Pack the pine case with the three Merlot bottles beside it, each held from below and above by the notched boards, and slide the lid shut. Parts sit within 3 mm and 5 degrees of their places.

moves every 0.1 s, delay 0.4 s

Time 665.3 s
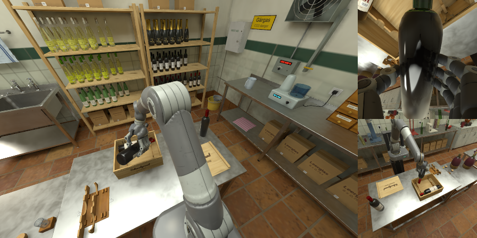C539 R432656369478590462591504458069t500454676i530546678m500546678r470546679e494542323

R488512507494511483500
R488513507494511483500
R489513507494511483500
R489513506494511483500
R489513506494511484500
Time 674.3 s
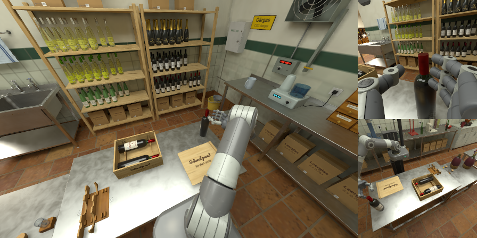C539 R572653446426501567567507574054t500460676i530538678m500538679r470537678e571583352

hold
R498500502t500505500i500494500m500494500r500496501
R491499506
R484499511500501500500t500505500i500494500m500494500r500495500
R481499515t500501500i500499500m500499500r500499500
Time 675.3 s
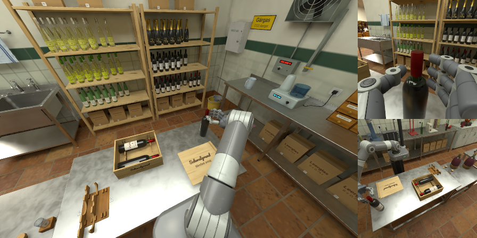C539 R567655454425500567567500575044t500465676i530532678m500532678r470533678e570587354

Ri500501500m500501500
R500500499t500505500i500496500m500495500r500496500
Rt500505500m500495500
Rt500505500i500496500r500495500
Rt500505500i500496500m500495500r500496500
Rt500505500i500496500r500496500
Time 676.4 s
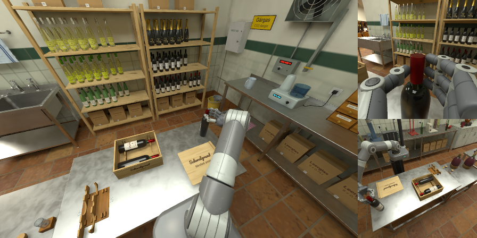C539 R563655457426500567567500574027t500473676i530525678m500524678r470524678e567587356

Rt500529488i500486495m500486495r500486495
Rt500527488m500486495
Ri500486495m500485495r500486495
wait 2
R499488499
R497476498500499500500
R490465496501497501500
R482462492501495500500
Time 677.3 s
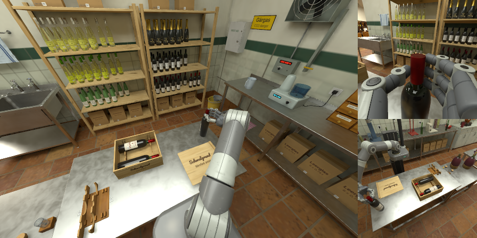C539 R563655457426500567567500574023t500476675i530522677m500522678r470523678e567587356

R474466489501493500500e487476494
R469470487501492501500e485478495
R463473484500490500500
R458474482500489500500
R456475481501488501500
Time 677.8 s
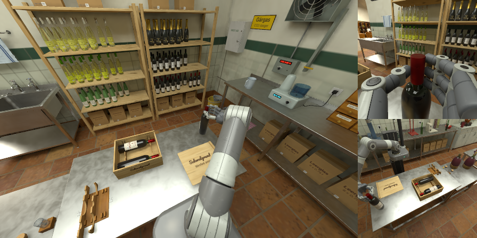C539 R558644455423501564564500577023t500476675i530522677m500522678r470523678e564579353

R456476481501488501500
R456478481500488500500
R455479480500488500500
R455480479500487500500
R456482480501487500500
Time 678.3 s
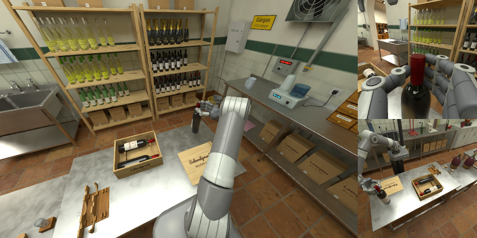C539 R535629445412500547547500588023t500476675i530522677m500522678r470523678e554564348

R455484480501488501500
R454485479500488501500e483491497
R454485479500487500500
R454487480500487500500
R455490480500488500500
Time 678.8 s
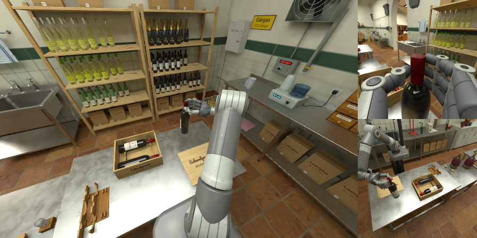C539 R513620435404500528528500596023t500476675i530523677m500522678r470523677e548558345

R456493480500488500500
R455495481500487500500
R455498482500487500500
R456502482500487501500
R457506483500487501500
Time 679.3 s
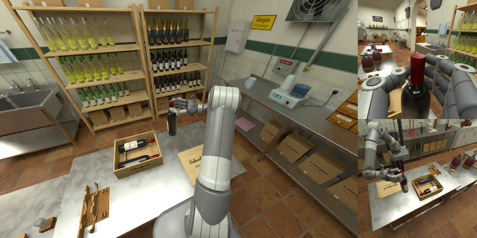C539 R484614422400500503503500600023t500476675i530522677m500522678r470523678e537553343

R461509485500488500500e482513512
R465510487501489500500e482513512
R470511488501491500500
R476509490500493500500
R487504494500496500500
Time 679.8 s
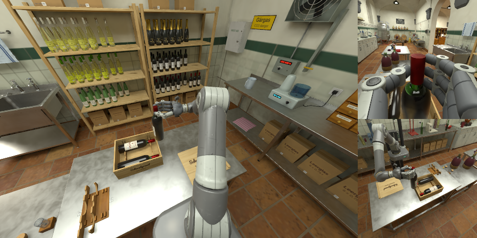C539 R460616412402500478478500598023t500476675i530522677m500522678r470523678e529558348

hold
hold
hold
hold
hold
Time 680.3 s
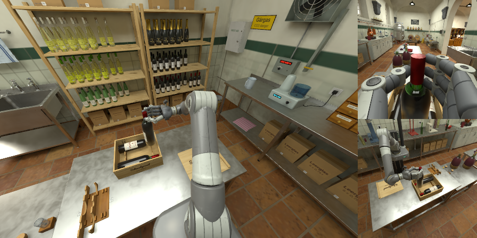C539 R447622407406500465465500594023t500476675i530522677m500522678r470523678e524563352

R500497498
R500497498
hold
R500497499
hold
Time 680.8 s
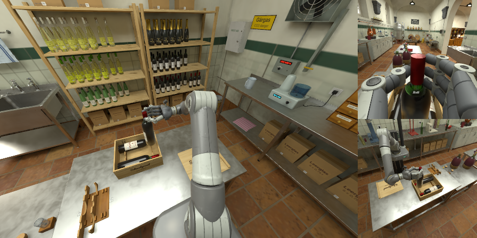C539 R447622407406500465465500594023t500476675i530522677m500522678r470523678e524562352

hold
R501507499
R502517499499499499500
R502524500
R501525500
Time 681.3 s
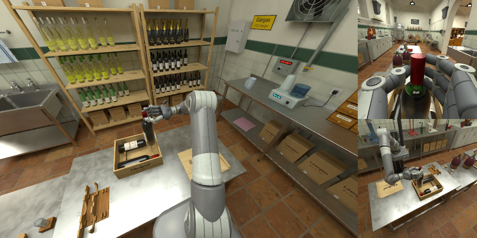C539 R447622406406500465465500594023t500476675i530522677m500522678r470523677e524562352

R502525500
R502524499
R501522499
R500519499
R495512497501500498500
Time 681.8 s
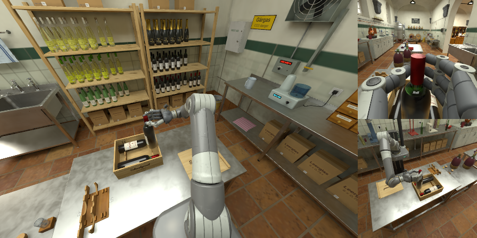C539 R447632406407501464464501593023t500476675i530522677m500522678r470523678e524568356

R489506495502500495500e485493496
R482501492504501491500
R476499489505501488500
R472502488505500487500
R471503488505500487500t500525489r500485494
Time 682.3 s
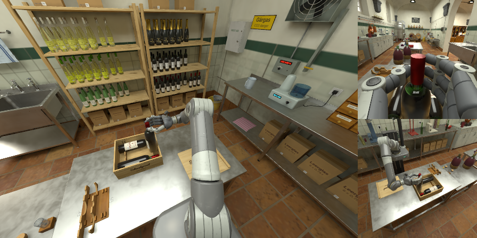C539 R446645406407503464464501593023t500476675i530522677m500522678r470523678e522574360

R474504489504500487500
R479504491504500489500
R488502495503500494500
R497500498
hold
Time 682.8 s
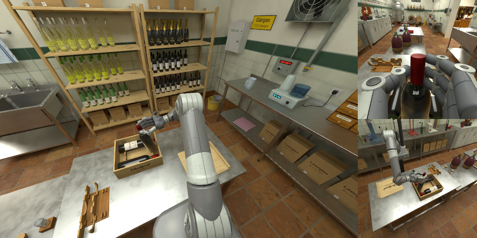C539 R433647401409524466465500594023t500476675i530522677m500522678r470523677e511564353

hold
hold
hold
R501500500500500499500
hold
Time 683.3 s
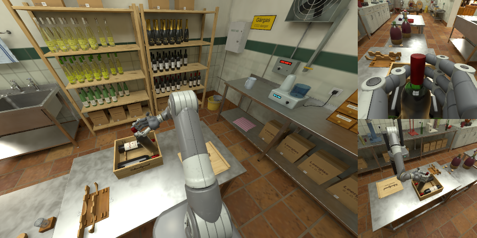C539 R427648399412535467465500594023t500476675i530522677m500522678r470523677e505560348

hold
R492504497501500495500
R482509493503500490500
R474514490505501486500
R471517489506501484500
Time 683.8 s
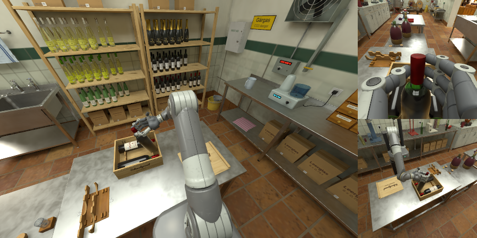C539 R427649399412535467465500594023t500476675i530522677m500522678r470523677e505560349

R471520488506500483500
R471522489507500482500e465497478
R472525490507501482500
R474527490507501482500
R478528491507501482500
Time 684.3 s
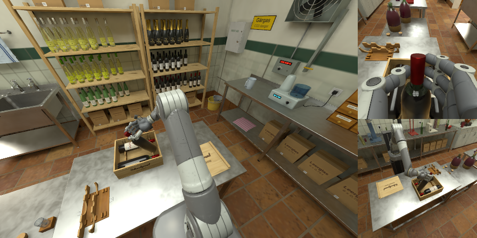C539 R414655394422555470465501594023t500476675i530522677m500522678r470523677e495557342

R480530493507501482500
R484533496507501482500
R489536498507501482500
R497538500507501482500
R505540503506501482500t500526488i500487496m500486495r500486496
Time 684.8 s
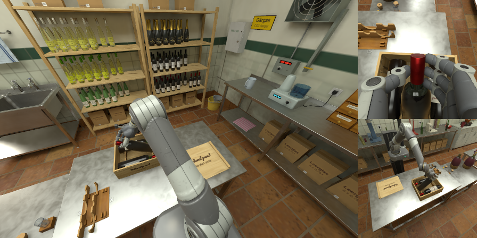C539 R397670387447582480465500594023t500476675i530522677m500522678r470523677e473559329

R505536504506501484500
R499529500506500486500
R498525498505500488500e475526486
R499522499505500489500e478525487
R501517500504500491500e484520491
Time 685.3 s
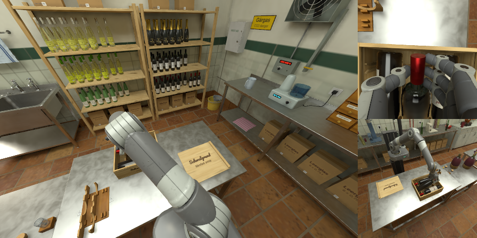C539 R394691386476597490465501594023t500476675i530523678m500523678r470523678e454572321

R501512500503500494500
R503506501502501497500
hold
R503505502
hold
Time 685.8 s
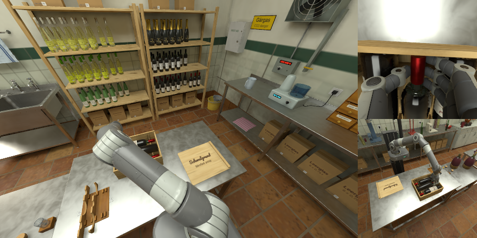C539 R393702386495600498465500594023t500477675i530523678m500523677r470523678e445584317

R503506501t500519493i500489497m500489497r500488496
R503506502t500507498i500496499m500496499r500496499
R502507503t500499500i500501500m500501500r500501500
Rt500498500i500502500m500502500r500502500
Rt500497500i500503500m500504500r500504500
Rt500497500i500503500
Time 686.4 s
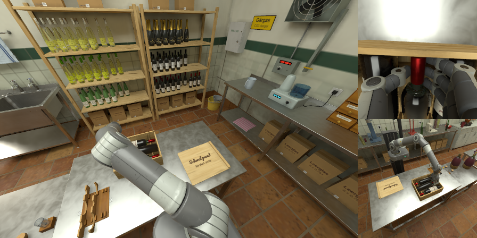C539 R393702386495600498465500594023t500477675i530523678m500523677r470523678e444584316

Rm500504501
R503506501t500497501m500504501
Rt500496501m500505502r500502500
R503503501m500506502
R503491501t500495502r500503500
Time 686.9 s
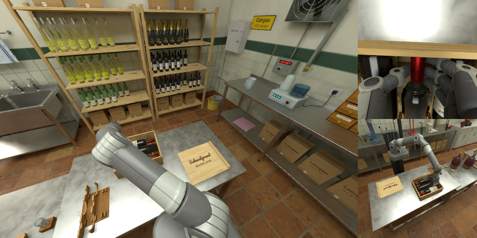C539 R393702387496600498466500594027t500474674i530526678m500524676r470527678e444585317

R502476501m500506502
R499463499501500502500t500499501i500501500m500501500r500501500
R497461495501502503500t500503501i500496500m500496500r500495500
R493464491503505507500t500504500m500494500
R489470487505507511500t500505500i500495500r500495500
R485478482507510516500t500504500m500495500r500496500
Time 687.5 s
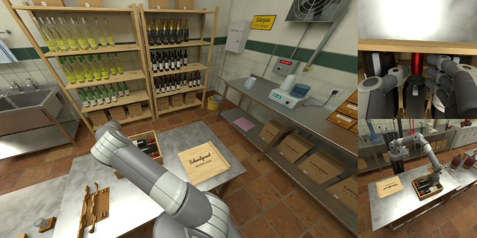C539 R394697387496600498466500594036t500470675i530527678m500530678r470529678e446581315

R482488478508513519500t500507498i500497499m500497499r500497499
R482495474508515519500t500502500i500499500m500497500r500498500e514472472
R483498473507516518500t500506498i500497499m500496499r500496499
R488499478506514514500t500501500i500500501m500499500r500499500
R493500485504510509500t500499501
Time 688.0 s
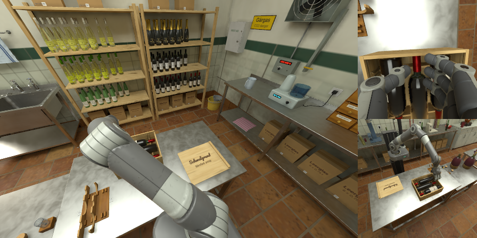C539 R388679381478597508477487597026t500474676i530523678m500524678r470524678e452563305

R494501488502508507500t500497501
R494501488502508506500
R495502488502508506500
R495502487502508506500
R495502483501511506500e516495524
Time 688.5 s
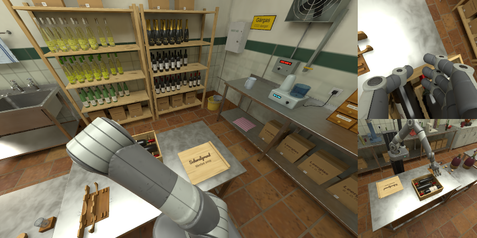C539 R380677370456585528509473596019t500479675i530521678m500521678r470521678e459552295

R493502477500514507500e507499512
R491503471500515508500
R491506465499519508500
R492510459497523507500e482508479
R494513456494524505500e481510480
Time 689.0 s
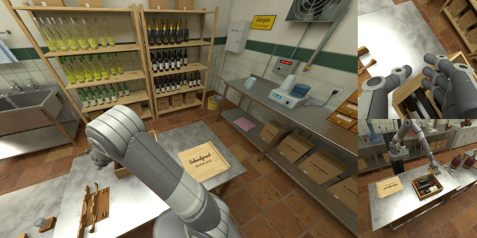C539 R377678362453579539529473592021t500476676i530522678m500521678r470521678e466549303

R496514455492523502500e482511482
R499515455490522499500e484512490
R500518453488521497500e485515497
R500519454486520495500
R500518456485517494500
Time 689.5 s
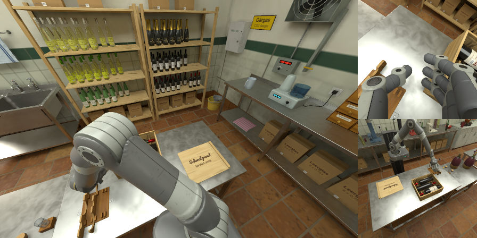C539 R373682342460576552565483574022t500476676i530522678m500521678r470521678e460552297

R501515463486514494500
R501513470489511494500
R500508481493507496500
hold
R500500500
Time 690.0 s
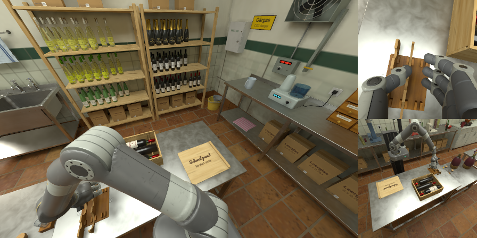C539 R373692316485588544588492546022t500476676i530522678m500521678r470521678e452559295

R501500501499500500500
hold
hold
R499507501
R497518501500500501500
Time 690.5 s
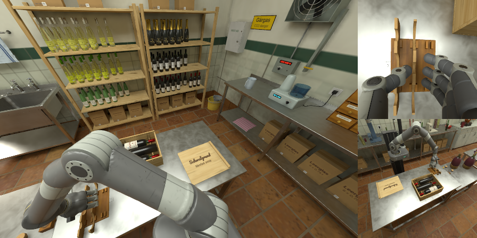C539 R374696307495593535593492537022t500476676i530522678m500521678r470521678e449564296

R497525500
R498526499
R500522500
R500517500
R500511500
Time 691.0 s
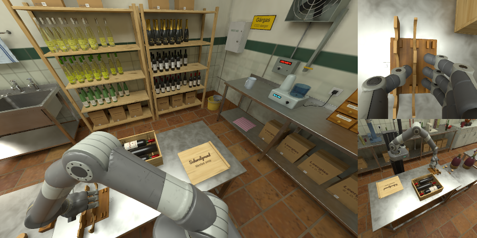C539 R373699307494594535593492537022t500476676i530522678m500521678r470521678e447566297

hold
R501500500
Rt500501500i500498499m500499500r500499500
Rt500504500i500494499m500496500r500496500
Ri500495500
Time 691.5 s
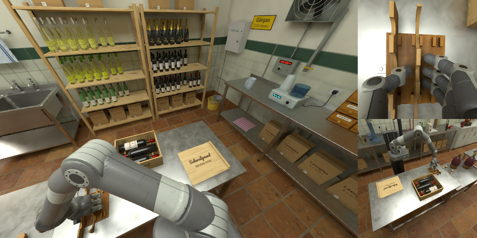C539 R373711307494594535593492537022t500476676i530522678m500521678r470521678e443573296

Rt500504500i500496500m500496500r500496500
Rt500504500i500496500m500496500r500496500
Rt500504500i500495500m500496500r500496500
Rt500504500m500496500r500496500
Rt500504500i500495500m500495500r500496500
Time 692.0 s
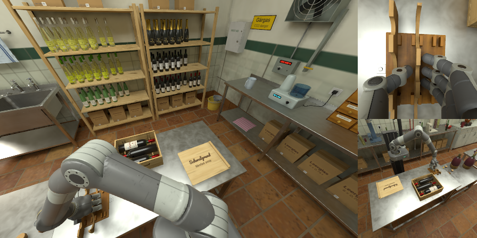C539 R373711307494594535593493537016t500479676i530517678m500518678r470518678e443573296

Rt500504500i500495500r500496500
Rt500499500i500499500m500495500r500499500
Rt500502499i500499499m500500499
Rt500506498i500498499m500499499r500499499
Rt500509496i500496498m500498498r500497498
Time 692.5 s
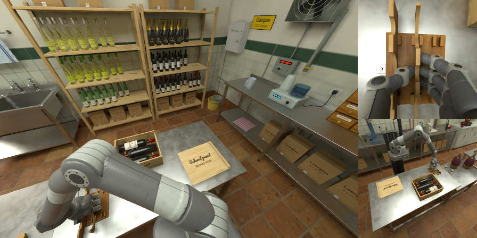C539 R373711307494594535593493537006t500484676i530512678m500513678r470513678e443573296

Rt500508497
Rm500496499r500496499
hold
hold
R500484500
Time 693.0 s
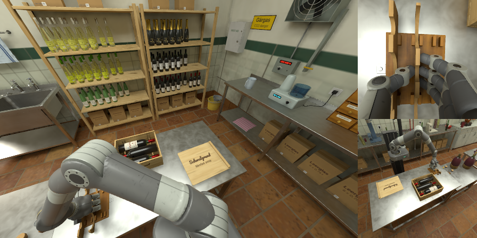C539 R373711307494594535593493537005t500484676i530512678m500512678r470513678e443573296

R500469500
R501463500502498502500
R502466500504496505500
R502468499506493508500
R503470501509490510500
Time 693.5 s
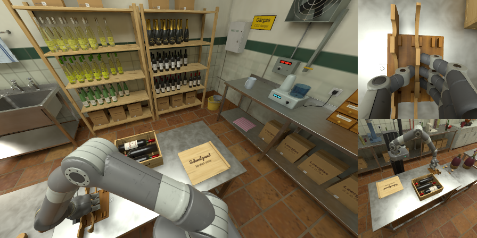C539 R373704307494594534593493537004t500485676i530511678m500512678r470512678e446569297

R504477501510489511500e518474469
R504483501510488511500e515479467
R504486501509487510500
R507488503506487508500
R509489504504486506500
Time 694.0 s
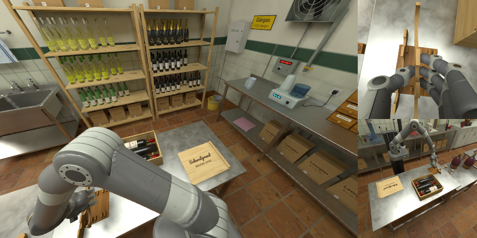C539 R373687308473586544587501550004t500485676i530511678m500512678r470512678e456553287

R511489504501483504500e519485514
R513490506499480501500e524484525
R516491508496478497500
R518493509494478494500
R518493509493477492500
